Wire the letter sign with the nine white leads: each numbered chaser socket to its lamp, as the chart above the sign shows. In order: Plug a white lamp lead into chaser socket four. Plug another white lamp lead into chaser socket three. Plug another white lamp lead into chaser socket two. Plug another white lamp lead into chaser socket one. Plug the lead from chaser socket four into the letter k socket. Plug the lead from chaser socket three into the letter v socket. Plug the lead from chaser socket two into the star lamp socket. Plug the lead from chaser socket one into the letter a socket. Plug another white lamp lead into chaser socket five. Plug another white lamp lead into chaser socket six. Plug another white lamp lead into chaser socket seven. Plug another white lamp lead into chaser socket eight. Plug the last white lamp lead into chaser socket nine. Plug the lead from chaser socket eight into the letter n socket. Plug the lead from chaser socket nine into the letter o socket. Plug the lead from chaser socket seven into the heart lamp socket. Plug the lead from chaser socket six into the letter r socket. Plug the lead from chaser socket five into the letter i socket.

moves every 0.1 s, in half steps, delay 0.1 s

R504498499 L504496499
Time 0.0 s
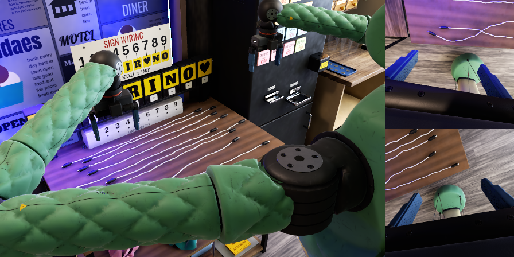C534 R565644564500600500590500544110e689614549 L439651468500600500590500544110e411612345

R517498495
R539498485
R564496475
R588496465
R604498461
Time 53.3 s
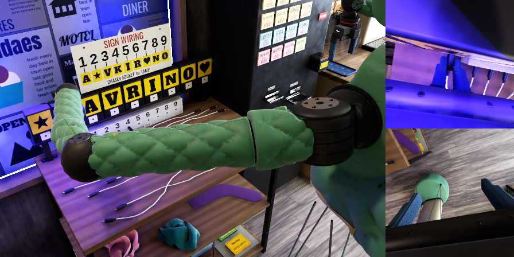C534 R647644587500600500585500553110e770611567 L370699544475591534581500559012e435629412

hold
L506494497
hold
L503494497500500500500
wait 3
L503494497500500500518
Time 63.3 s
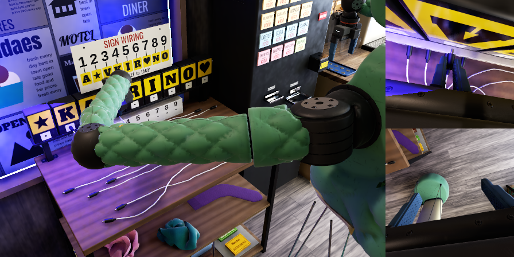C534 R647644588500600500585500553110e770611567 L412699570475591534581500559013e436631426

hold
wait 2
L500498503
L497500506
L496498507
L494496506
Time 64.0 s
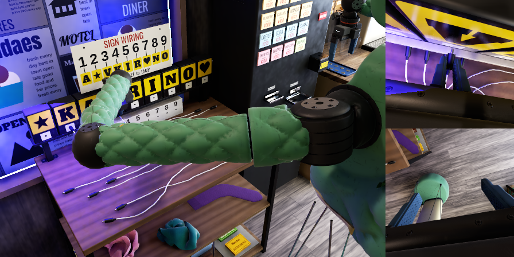C534 R648644587500600500585500553110e770611567 L412699571475591534581500559013e436631427

L494496506
L493498507
L493498510
L491498511e505502526
L490498513e504496527
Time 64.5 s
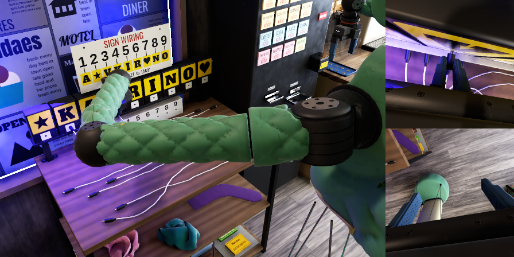C534 R648644587500600500585500553110e770611567 L411699573476591534581500559013e436632429

L490498513e504500524
Le504508518
hold
hold
hold
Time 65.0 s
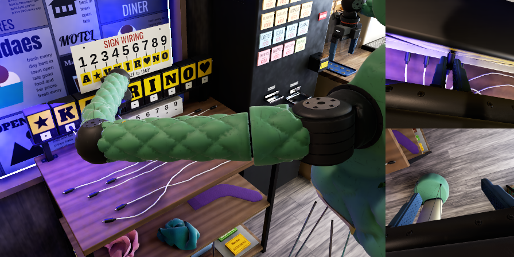C534 R648644587500600500585500553110e770611567 L410699574476591533581500559013e437631431

L499498501
L502498496
L503496494
hold
hold
L503496497500500500517
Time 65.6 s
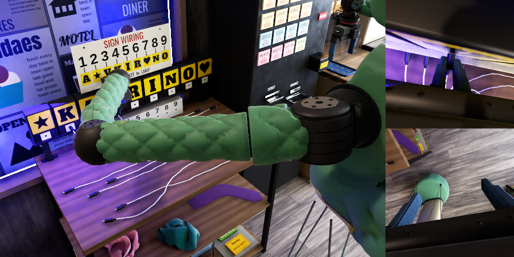C534 R647644588500600500585500553110e770611567 L410699574475591534581500559013e436631429

hold
hold
hold
hold
hold
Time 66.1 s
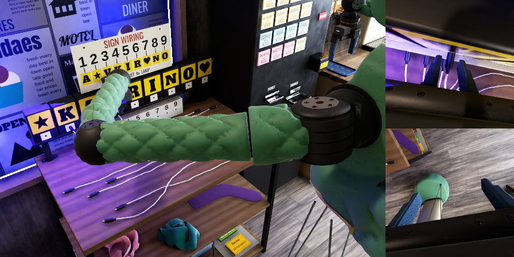C534 R648644587500600500585500553110e770610566 L411699573475591534581500559030e436631429

L504486493
L510466485
L533454479500506500500
L566456479500516500500
L596470496500528500500e499492499
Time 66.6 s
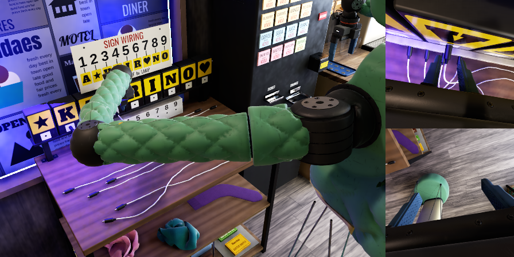C534 R647644587500600500585500553110e770610566 L416692570476591535583500556030e436629426

L613490525500540500500e504504527
L625504547500550500500e507512548
L625512552499552499500e510516557
L623510551500550497500e511514561
L622508549501550499500e514516567
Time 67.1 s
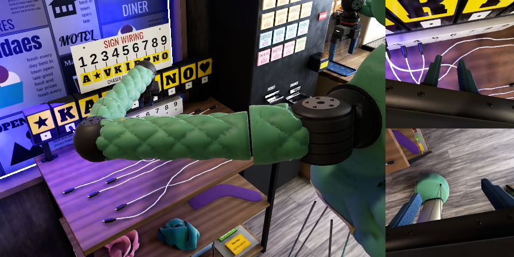C534 R647644588500600500585500553110e770611567 L447692580492591541598500519030e436629430

L622508552500552500500e518518574
L619510558500552500500e524520585
L616514563501552499500e529522594
L610518569501550499500
L600520573500548500500
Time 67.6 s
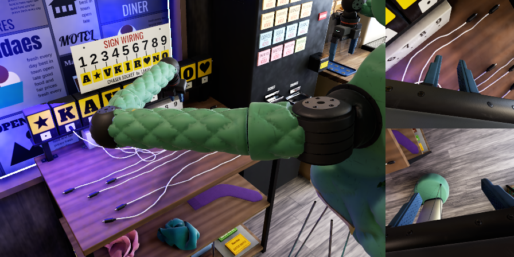C534 R648644587500600500585500553110e770611567 L479696596512591540596500471030e441632449

L597522578500548500500
L592524584501548499500e561528619
L586526590501548499500e571524623
L575532586500544500500
L568546576500540500500
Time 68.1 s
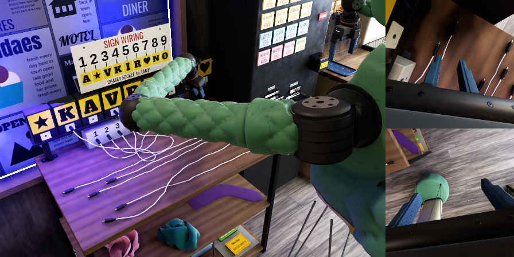C534 R648644588500600500585500553110e770611567 L505703619529591531573500432030e455639477

L550550555503530500500
L525548526503516500500
L504534504
hold
L500498497
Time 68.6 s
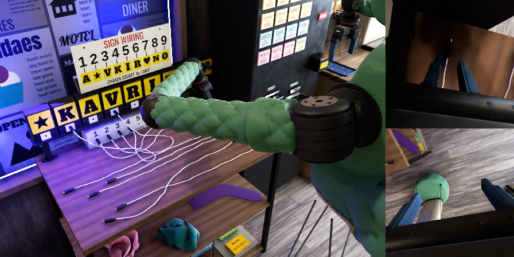C534 R647644587500600500585500553110e770611567 L513716630535590525559500419030e468647492

hold
hold
hold
hold
L497496494
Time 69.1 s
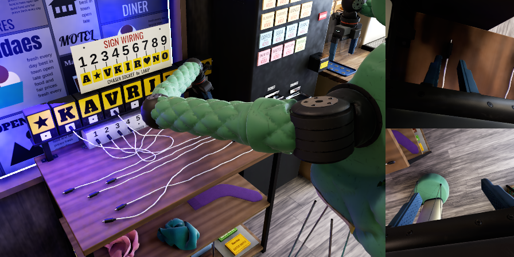C534 R648644588500600500585500553110e770611567 L514716630534591525559500419030e468648492

L497494494
hold
hold
hold
L507514504
L515532510e532516530
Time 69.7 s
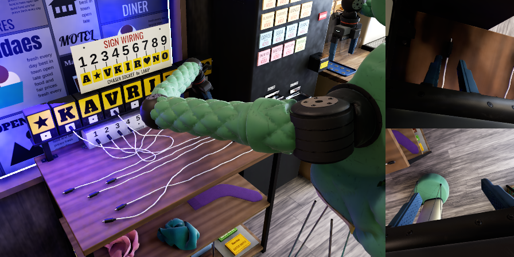C534 R648644588500600500585500553110e770611567 L513715629534591525559500419030e468648492

L524548513
L522550515
L520546512
L510532507
L504520502
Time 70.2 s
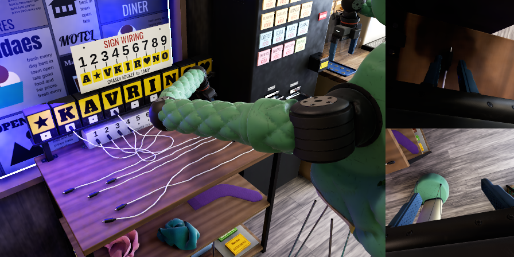C534 R648644588500600500585500553110e770610567 L519728633534591525559500419030e475653497

L503510497500500500470
L500502497
hold
hold
hold
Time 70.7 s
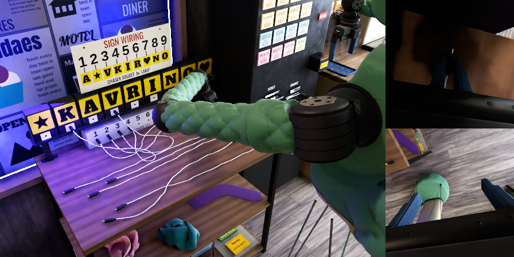C534 R648644587500600500585500553110e770610567 L519731634534591525559500419013e476655498

hold
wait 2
L503476492
L507448482e490478501
L502418468500498500500e471464484
L490406449500492500500e454458466
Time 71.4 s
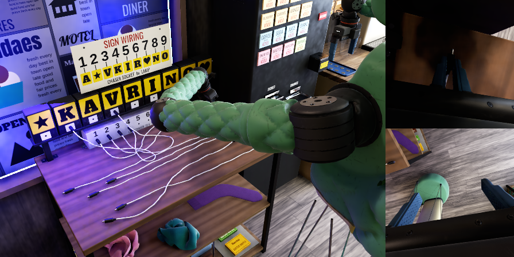C534 R648644588500600500585500553110e770610567 L520726632534591525559500419012e474652496

L456424431500482500500e442466442
L423448416500474500500e434476419
L404466412499470499500e438488410
L401474412499468499500e444486410
L401476412499468499500e447482404
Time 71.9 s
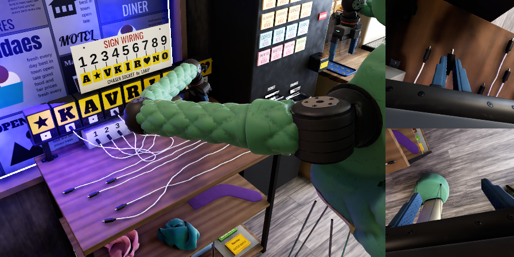C534 R648644587500600500585500553110e770610567 L506709615529591531573501431012e455643476

L403474413500468500500e453482404
L404472414500468500500e461486410
L400472413500468500500e464480407
L401474412500468500500
L400474413500468500500
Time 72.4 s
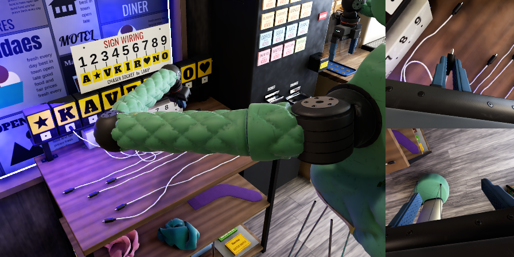C534 R648644587500600500585500553110e770610567 L480703592518590539590500457012e441636448

L399476412499468499500
L399476414499468499500e483480416
L394478416500468500500e488480421
L391480418499468501500e492484425
L394486421500470500500e496488432
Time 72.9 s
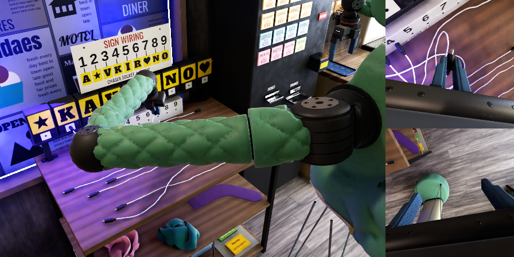C534 R648644587500600500585500553110e770611567 L452697569506590542599500486012e435631420

L390488423500472500500e497486436
L387490425500472500500e500490442
L387492428500470500500e501492452
L388496433499472501500e502492459
L384498434499472501500e502492468
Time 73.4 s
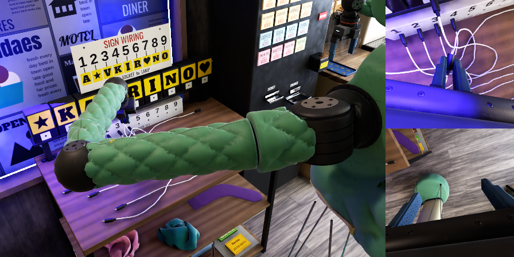C534 R647644587500600500585500553110e770610567 L422694549495591542599499514012e435626400

L381500434500472500500
L383500438501474501500
L385502438500474503500
L381502437499472501500e502496493
L383502435500472500500
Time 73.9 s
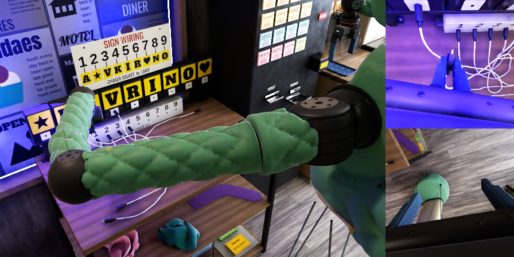C534 R647644587500600500585500553110e770611567 L389695532484591539593500538012e435625391

L387498440501474501500
L399502455500478503500
L413502475499484501500
L439504503499490501500
L457504522
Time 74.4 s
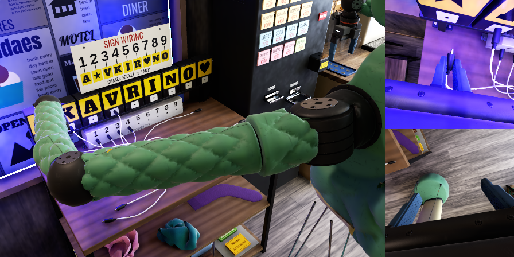C534 R647644587500600500585500553110e770611567 L360697519477591535582500557012e435625391

L470504532501498501500e496510562
L478502529
L490498518
L500498506499500501500
hold
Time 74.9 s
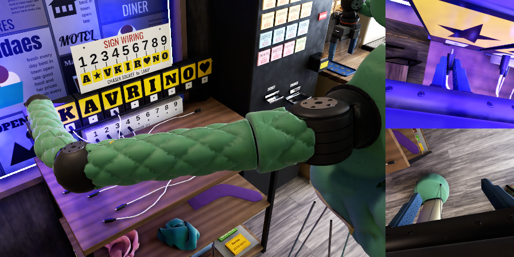C534 R647644587500600500585500553110e770611567 L351699525475591534581500559012e435627402

hold
hold
hold
L504496502
L506496503
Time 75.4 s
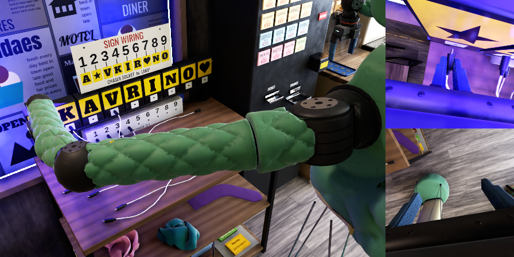C534 R647644587500600500585500553110e770611567 L351699526475591534581500559012e434627402

hold
hold
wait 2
L501496501
L501496504
L498496507
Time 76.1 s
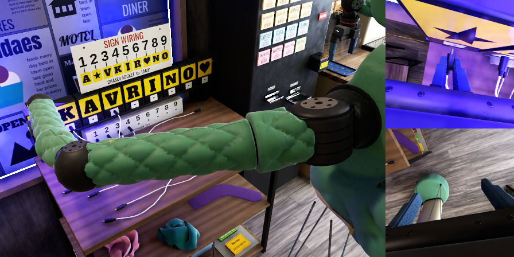C534 R647644587500600500585500553110e770611567 L352699526475591534581500559012e434627403

L497496508
L497496508
L497496508
L497496508
L496496510
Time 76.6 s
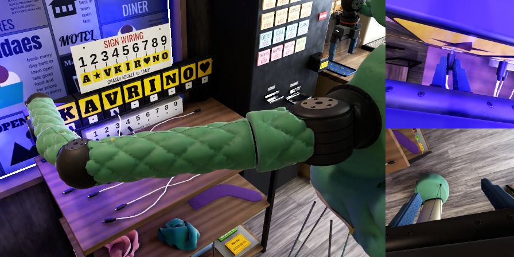C534 R647644587500600500585500553110e770611567 L350699528475591534581500559012e434628406

L493496513
L493496513
L491496511
hold
L497494506
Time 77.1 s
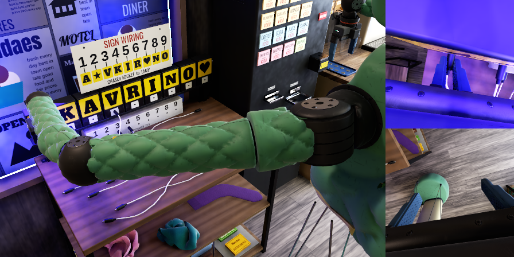C534 R647644587500600500585500553110e770611567 L349699530476591533581500559012e434629409

hold
hold
L501494501
L503494497
L504494496
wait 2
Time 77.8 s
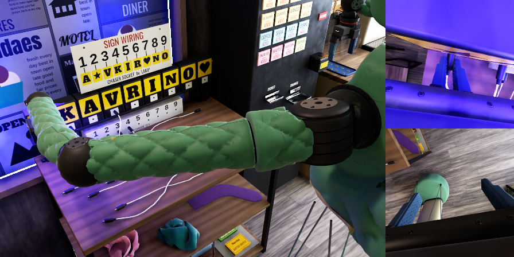C534 R647644587500600500585500553110e770611567 L349699530475591534581500559012e434628408

L504494499500500500518
hold
hold
hold
hold
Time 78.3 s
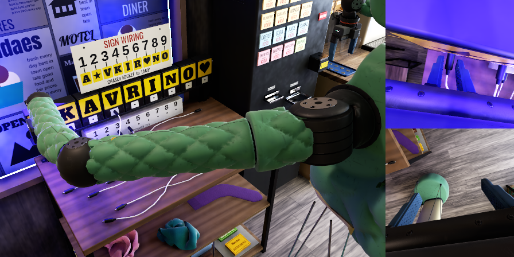C534 R647644587500600500585500553110e770611567 L350699530475591534581500559031e434628407

hold
L504490496
L512470486
L529450481
L565448484501508501500e499476459
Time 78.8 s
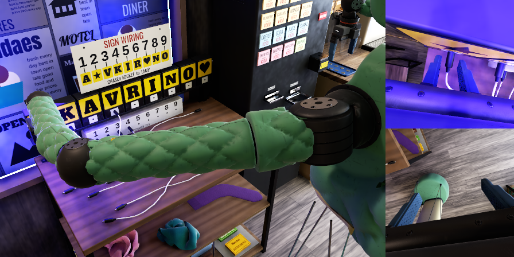C534 R647644587500600500585500553110e770611567 L350697528475591534581500559030e434627405

L599462502500514500503
L620484529501520499500
L629500557501524499505
L626506565499524499500e498508530
L630508566499526499500e498506532
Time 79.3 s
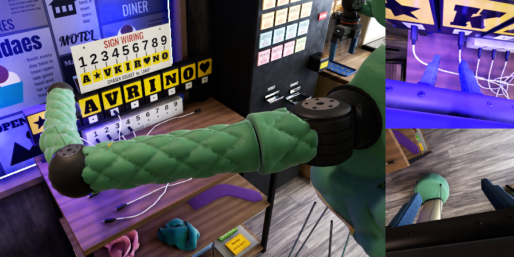C534 R648644587500600500585500553110e770611567 L375690532479590538588500548035e435624395

L630504564500526500500e498510538
L627504561500524500504e498514547
L629502562500524500500e497510552
L627504561500524497500
L627506566500526497500
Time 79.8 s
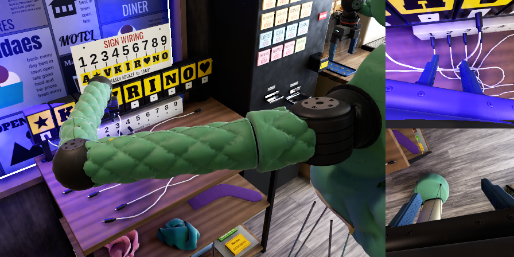C534 R647644587500600500585500553110e770611567 L409692549488591541596501527039e434625402

L624508569500526500504
L622510572500526500500e504518582
L616510575501524499500e507514588
L611510579501524499500e511518595
L609512582500524500500e516524604
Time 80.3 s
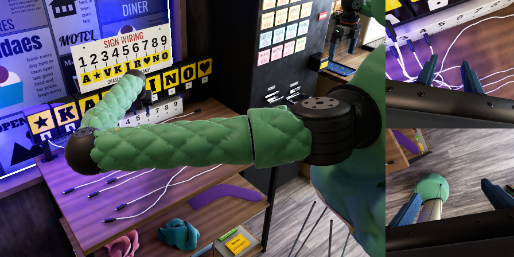C534 R647644588500600500585500553110e770610567 L443695569499591542600500503043e435629420

L608516587500524500500e522526612
L600518590500522500500e527526612
L598518594500524500500e534526617
L596520597501524499500e541524621
L593520597501524499500
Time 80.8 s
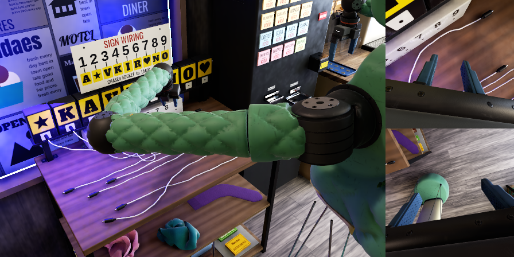C534 R648644588500600500585500553110e770611567 L471700593508591541598500481043e441635447

L591524595501524501500
L582532588501520501500
L569542572501516499500e557532595
L540546542501510499500
L514542514501504501500
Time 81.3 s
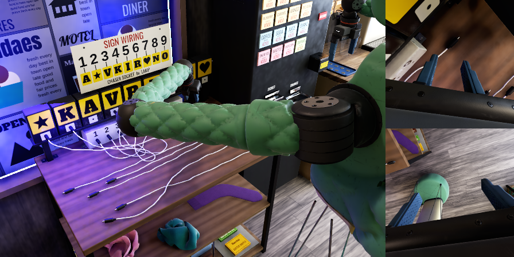C534 R648644588500600500585500553110e770610567 L495709618516591538592500462043e454641475

L501522499
L499502496
hold
hold
hold
